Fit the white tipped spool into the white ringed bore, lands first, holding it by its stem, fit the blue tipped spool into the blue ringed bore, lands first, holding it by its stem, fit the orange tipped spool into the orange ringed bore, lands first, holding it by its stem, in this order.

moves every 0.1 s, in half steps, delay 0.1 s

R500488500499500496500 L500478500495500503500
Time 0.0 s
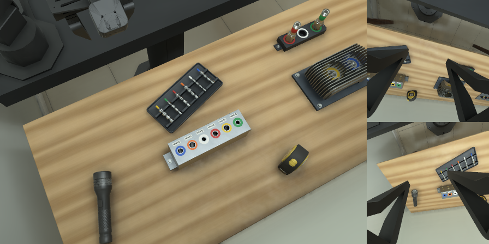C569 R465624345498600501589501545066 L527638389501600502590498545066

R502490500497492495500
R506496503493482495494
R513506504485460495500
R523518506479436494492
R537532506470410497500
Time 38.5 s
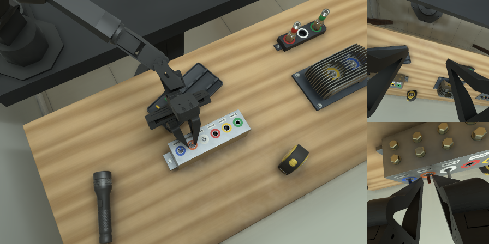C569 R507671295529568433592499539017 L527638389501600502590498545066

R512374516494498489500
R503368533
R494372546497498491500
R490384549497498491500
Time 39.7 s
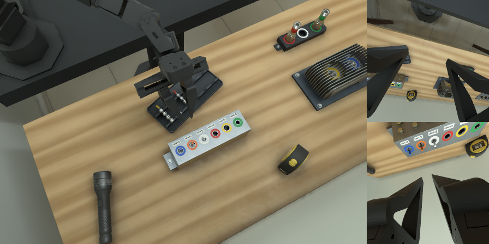C569 R504649304530567433592498539017 L527638389501600502590498545066

hold
hold
hold
hold
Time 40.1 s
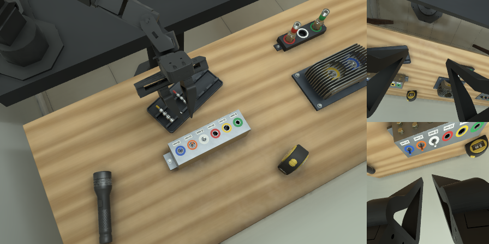C569 R504649305530567433592498539017 L527638389501600502590498545066

hold
hold
hold
hold
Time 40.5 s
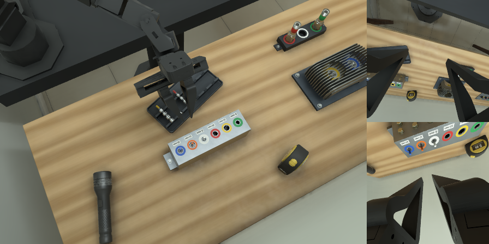C569 R504649305530567433592498539017 L527638389501600502590498545066

done
